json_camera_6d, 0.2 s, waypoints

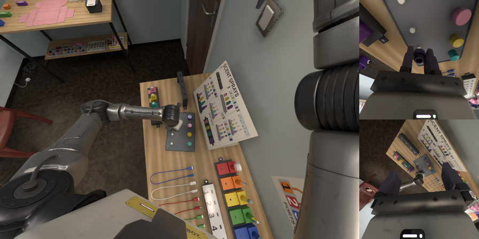R 153 -317 293, 0 13 99, 91 41 -5, 94. L -36 43 695, 0 36 93, 86 47 -18, 27. Base. Head 24 69. Camera 749, 0 -36 -93
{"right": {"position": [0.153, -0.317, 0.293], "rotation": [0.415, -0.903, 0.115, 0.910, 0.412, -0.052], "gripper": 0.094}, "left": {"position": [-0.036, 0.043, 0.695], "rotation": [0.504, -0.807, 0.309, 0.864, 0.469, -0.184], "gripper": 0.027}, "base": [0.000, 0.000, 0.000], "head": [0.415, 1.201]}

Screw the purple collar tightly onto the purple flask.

{"right": {"position": [0.154, -0.317, 0.292], "rotation": [0.415, -0.903, 0.115, 0.910, 0.412, -0.052], "gripper": 0.094}, "left": {"position": [-0.072, 0.009, 0.676], "rotation": [0.091, -0.930, 0.357, 0.996, 0.084, -0.036], "gripper": 0.000}, "base": [0.000, 0.000, 0.000], "head": [0.415, 1.201]}
